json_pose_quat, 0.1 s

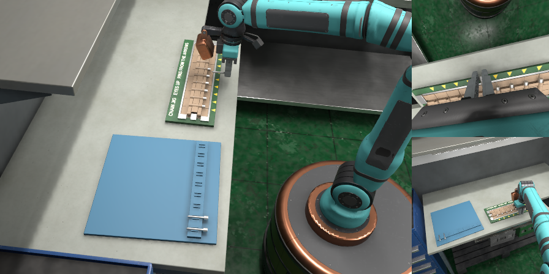R 509 -262 53, 0 0 -100, 15 99 0, 9. Camera 684 813 896, -7 -68 -73, -100 6 5
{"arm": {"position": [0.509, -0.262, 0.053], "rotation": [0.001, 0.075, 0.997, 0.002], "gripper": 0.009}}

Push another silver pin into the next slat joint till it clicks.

{"arm": {"position": [0.502, -0.331, 0.043], "rotation": [0.000, 0.075, 0.997, -0.002], "gripper": 0.000}}
